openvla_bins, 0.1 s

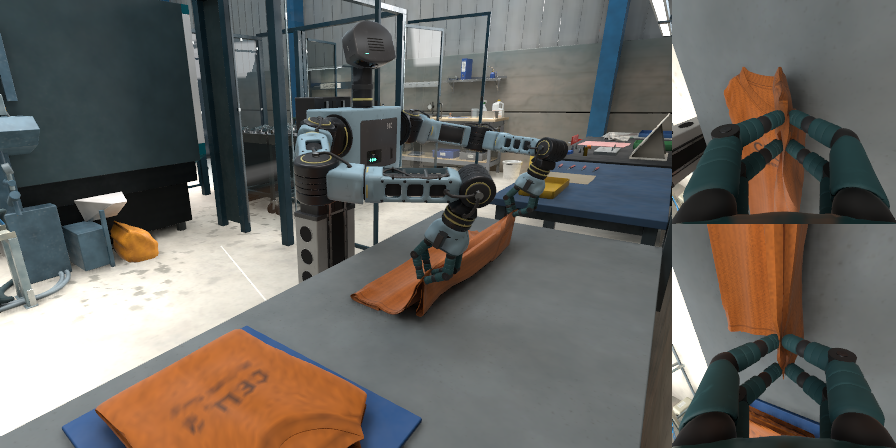R 201 108 858, -27 81 51, 72 52 -45, 0, tips 18 -10 129, 19 6 127, -19 8 128, -19 -9 129. L 583 -42 1297, -27 82 51, 72 52 -45, 1, tips 19 11 128, 19 -6 127, -19 -8 128, -19 9 128. Base. Camera 486, -2 -95 -31

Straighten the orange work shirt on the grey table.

132 134 127 129 128 129 0 128 128 128 128 128 128 128 128 128 128 128 128 131 135 127 129 127 130 0 128 128 128 128 128 128 128 128 128 128 128 128 128 128 128
